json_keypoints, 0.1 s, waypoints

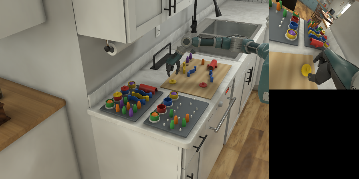R 666 -154 77, 1 0 -100, 50 87 1, 26, tips 15 18 124, 15 75 126, 6 44 74, -10 40 66, -21 39 60. Base. Camera -31 1332 955, 48 -71 -52, -84 -53 -5
{"arm": {"points": [665.1, -154.5, 196.8, 654.6, -174.3, 76.7, 677.7, -134.2, 77.0], "thumb": [15.2, 18.3, 124.2], "index": [14.9, 75.1, 125.5], "middle": [6.4, 43.9, 73.7], "ring": [-9.6, 40.0, 65.8], "little": [-21.3, 39.3, 59.5]}, "base": [0.0, 0.0, 0.000]}

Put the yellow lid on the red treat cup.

{"arm": {"points": [665.2, -154.2, 166.8, 656.7, -170.6, 46.8, 675.6, -137.8, 46.9], "thumb": [15.2, 22.3, 124.2], "index": [14.9, 71.1, 125.5], "middle": [6.4, 43.9, 73.8], "ring": [-9.7, 39.9, 65.8], "little": [-20.9, 39.0, 59.3]}, "base": [0.0, -0.1, 0.000]}
